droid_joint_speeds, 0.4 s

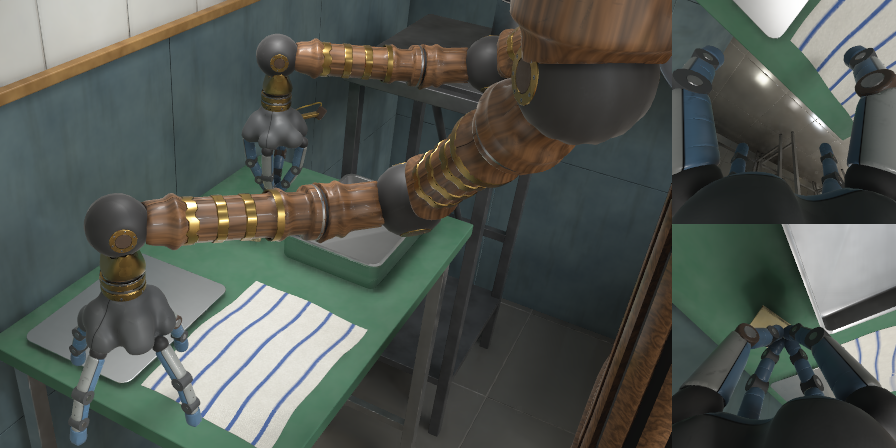R joints 45 52 -82 86 51 -93 -71, 715 -235 121, 0 0 -100, -31 95 0, 6, tips 0 -13 180, 11 0 180, 0 12 180, -11 0 181. L joints -50 45 95 104 -45 -97 37, 586 339 94, 0 0 -100, 0 -100 0, 195, tips 0 110 179, 110 0 179, 0 -110 179, -110 0 179. Torso joints 552. Base. Camera -17 930 926, 37 -75 -54, -87 -49 7

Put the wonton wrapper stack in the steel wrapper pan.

[-0.07, 0.01, 0.01, -0.11, 0.01, 0.06, -0.07, 0.80, 0.000, -0.058, 0.003, 0.065, 0.000, 0.000, 0.000, 0.061, 0.001, -0.065, 0.000, 0.000, 0.00, 0.00, 0.00, 0.00, 0.00, 0.00, 0.00, 0.00, 0.000, 0.000, 0.000, 0.000, 0.000, 0.000, 0.000, 0.000, 0.000, 0.000, 0.000, 0.000, 0.000, 0.000, 0.000, 0.000]
